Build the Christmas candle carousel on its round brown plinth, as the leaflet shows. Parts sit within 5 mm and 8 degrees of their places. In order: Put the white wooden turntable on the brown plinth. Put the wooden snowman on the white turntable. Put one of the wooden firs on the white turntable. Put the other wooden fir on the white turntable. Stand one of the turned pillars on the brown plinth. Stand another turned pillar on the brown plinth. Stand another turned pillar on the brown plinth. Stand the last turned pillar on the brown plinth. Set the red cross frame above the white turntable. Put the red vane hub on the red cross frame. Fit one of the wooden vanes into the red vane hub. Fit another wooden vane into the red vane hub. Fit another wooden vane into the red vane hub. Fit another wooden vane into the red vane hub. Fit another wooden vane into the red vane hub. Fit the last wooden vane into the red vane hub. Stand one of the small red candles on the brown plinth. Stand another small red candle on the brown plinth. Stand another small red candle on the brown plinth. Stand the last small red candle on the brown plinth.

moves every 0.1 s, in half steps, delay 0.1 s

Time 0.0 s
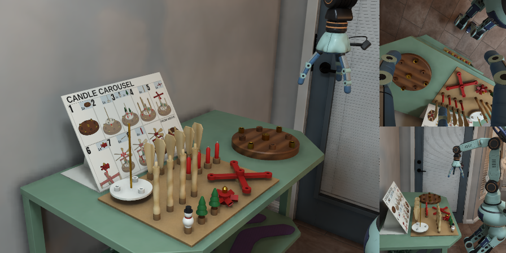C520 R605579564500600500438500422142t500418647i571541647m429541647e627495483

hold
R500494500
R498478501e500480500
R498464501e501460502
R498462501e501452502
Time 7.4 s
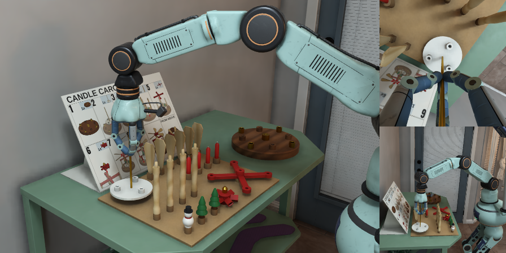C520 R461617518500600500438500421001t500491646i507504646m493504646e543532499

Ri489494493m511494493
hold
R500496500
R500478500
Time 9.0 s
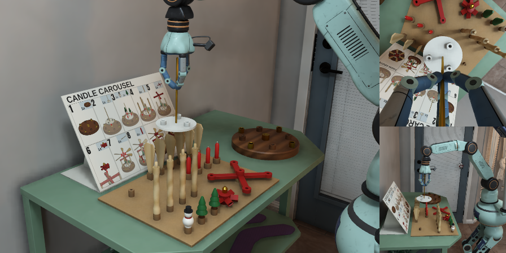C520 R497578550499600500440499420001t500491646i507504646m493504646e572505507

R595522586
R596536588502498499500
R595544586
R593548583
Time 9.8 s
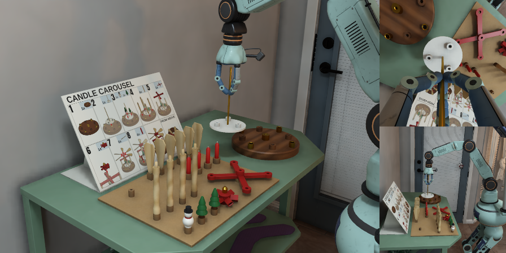C520 R538594587499600500442499419001t500491646i507504646m493504646e586504520

R599530589
R597522585502498499500
R597518585
R593512583
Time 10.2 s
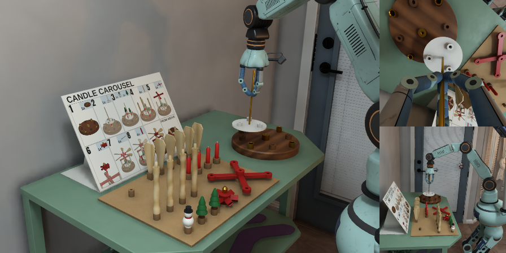C520 R556599604499600500443499418001t500491646i507504646m493504646e590507528

R583510575500498500500
R555518548
R527526523502500499500
R508518509
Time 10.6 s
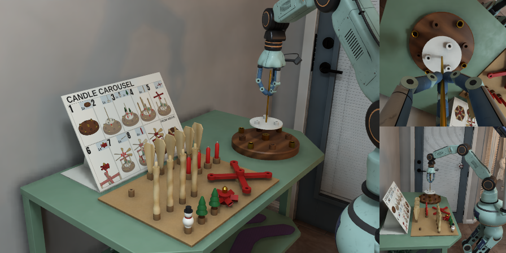C520 R572604618499600500443499418001t500491646i507504646m493504646e596514539

hold
R499500498i490493493
hold
R499502498
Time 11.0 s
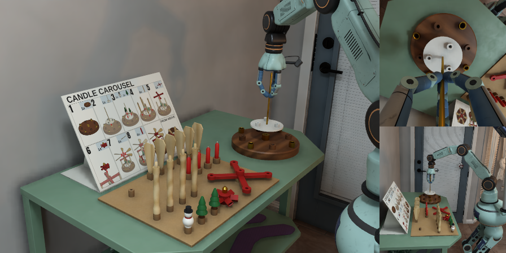C520 R572604618499600500443500418001t500491646i507504646m493504646e596514539

R498512497499498498500
R497524495498498497500
R497528495
R499528498
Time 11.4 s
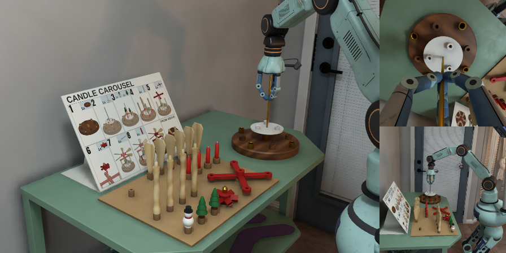C520 R571608617501600499444500417001t500491646i507504646m493504646e595515540

R500526500
R500530500i491494495
R500522500
hold
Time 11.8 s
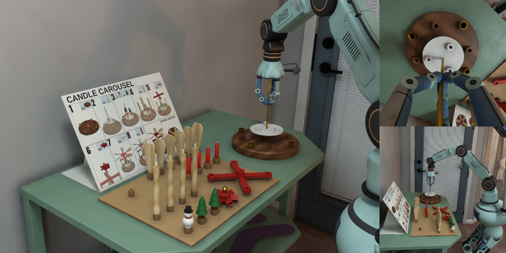C520 R571611617501600500444500417000t500490646i506503645m492504646e594516541

hold
hold
hold
Rt500510495i493495496m510493494
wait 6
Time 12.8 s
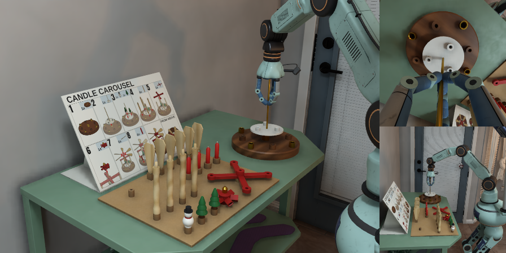C520 R571611617501600500444500417001t500491646i506503645m492504646e594516541

hold
hold
hold
hold
hold
hold
Ri493495497m510492494
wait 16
Rt499511494i493496496m509491494
hold
hold
hold
hold
hold
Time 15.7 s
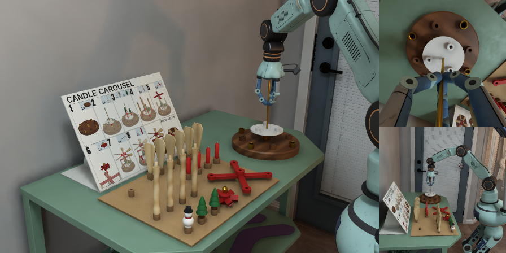C520 R571612617501600500444500417001t500491646i507503646m492504646e594516541

hold
R502504499
R502512499501502502500
R503514501
